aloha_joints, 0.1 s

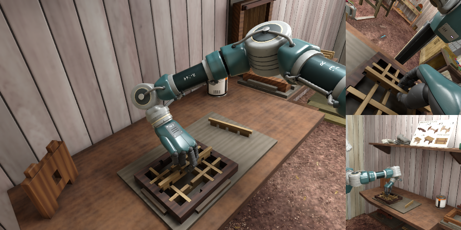R joints 99 34 -119 75 -46 99 43, 486 -173 65, -8 2 -100, -98 18 8, 5, tips 15 37 124, 24 57 126, 6 57 126, -10 43 56, -22 42 51. Torso joints 555. Base. Camera 203 200 544, 54 -64 -55, -80 -60 -9
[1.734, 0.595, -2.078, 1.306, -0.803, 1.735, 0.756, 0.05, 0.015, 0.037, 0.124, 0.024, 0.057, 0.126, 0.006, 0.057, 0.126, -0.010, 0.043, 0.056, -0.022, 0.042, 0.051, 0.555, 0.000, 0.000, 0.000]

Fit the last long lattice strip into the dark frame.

[1.722, 0.586, -2.082, 1.296, -0.810, 1.731, 0.757, 0.00, 0.016, 0.051, 0.119, 0.022, 0.051, 0.123, 0.006, 0.050, 0.123, -0.010, 0.043, 0.056, -0.022, 0.042, 0.051, 0.555, 0.000, 0.000, 0.000]
